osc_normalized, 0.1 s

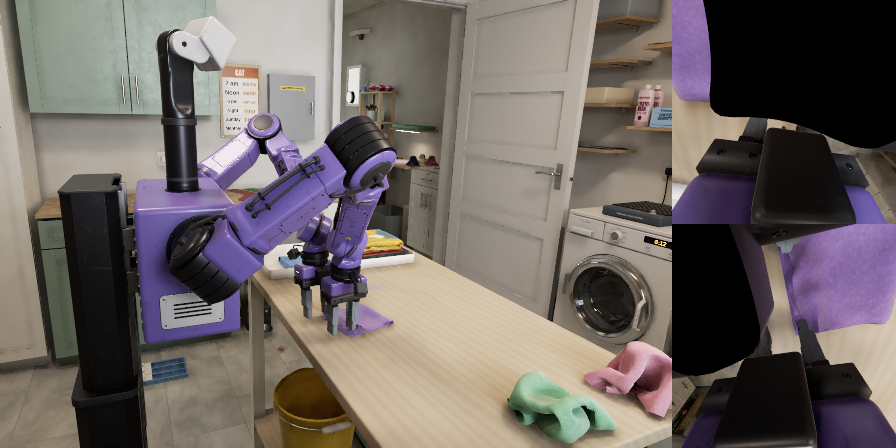R 379 -58 867, -1 6 -100, 98 18 1, 40. L 354 42 866, 2 -9 -100, -98 -17 -1, 41. Base. Camera -8 -959 1357, 37 90 -24, 93 -37 2

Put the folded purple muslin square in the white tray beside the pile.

[-0.008, -0.015, 0.047, 0.000, 0.000, 0.000, 0.14, -0.012, 0.012, 0.048, 0.000, 0.000, 0.000, 0.14, 0.000, 0.000, 0.000]
